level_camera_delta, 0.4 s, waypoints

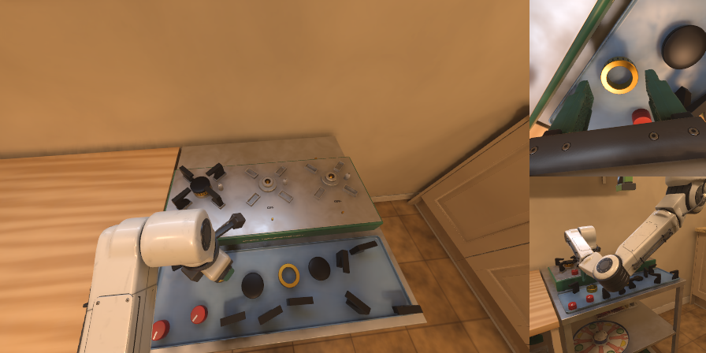R -118 482 82, 1 100 1, 82 0 -58, 66. Base. Head 10 54. Camera 1328, 0 81 59, 100 0 0

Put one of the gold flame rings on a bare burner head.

R498546494499498500500 B500500500
